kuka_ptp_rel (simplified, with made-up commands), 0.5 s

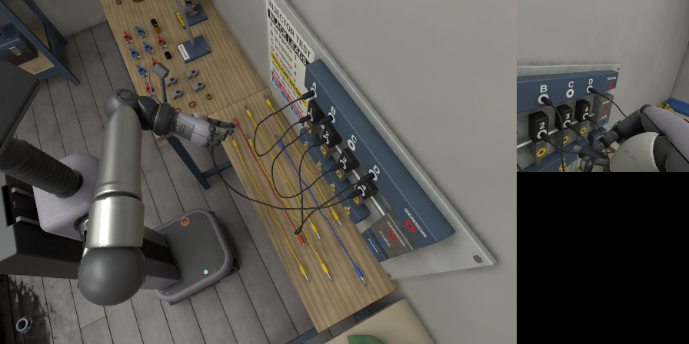R joints 159 32 70 121 90 102 -27, 422 -78 1273, 67 9 -73, 32 -93 18, 2, tips 15 30 104, 13 52 106, 6 38 53, -8 36 47. Torso joints 782. Base. Camera 375 -426 1819, 10 38 -92, 89 -45 -8

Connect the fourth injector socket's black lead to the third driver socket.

PTP_REL {A1 -5.10, A2 3.51, A3 -8.87, A4 -13.54, A5 -9.12, A6 -2.33, A7 -9.17}
GRIP(0.1)
SET_thumb({thumb_x -1.0, thumb_y 4.9, thumb_z -2.3})
SET_index({index_x 0.8, index_y -4.2, index_z -2.2})
SET_middle({middle_x 0.0, middle_y 0.0, middle_z -1.2})
